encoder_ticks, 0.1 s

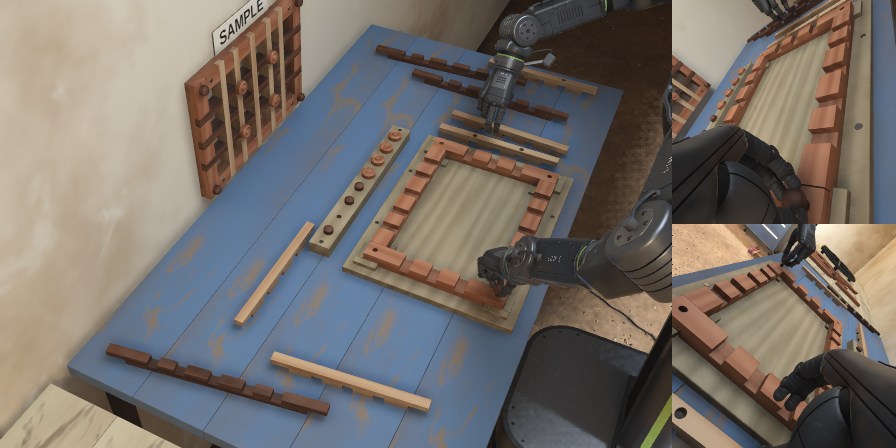R joints 42 49 -67 101 86 -54 -52, 427 -131 87, 0 0 -100, 2 100 0, 39, tips 12 14 105, 20 65 105, 5 65 105, -8 34 56, -18 33 50. L joints -1 90 -57 124 25 -9 28, 282 300 63, 0 0 -100, -69 72 0, 12, tips 12 -25 105, 20 -49 105, 5 -50 105, -9 -36 47, -18 -35 43. Torso joints 842. Base. Camera 173 1231 1102, 30 -64 -71, -90 -44 1
2528,2608,1283,3198,3031,1431,1459,39,12,14,105,20,65,105,5,65,105,-8,34,56,-18,33,50,2041,3075,1395,3460,2331,1948,2362,12,12,-25,105,20,-49,105,5,-50,105,-9,-36,47,-18,-35,43,842,0,0,2048

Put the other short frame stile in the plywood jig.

2528,2607,1283,3198,3031,1431,1459,39,12,14,105,20,65,105,5,65,105,-8,34,55,-18,33,50,2041,3059,1392,3446,2341,1946,2343,0,14,-39,101,19,-42,102,4,-45,102,-9,-36,47,-18,-35,43,841,0,0,2048
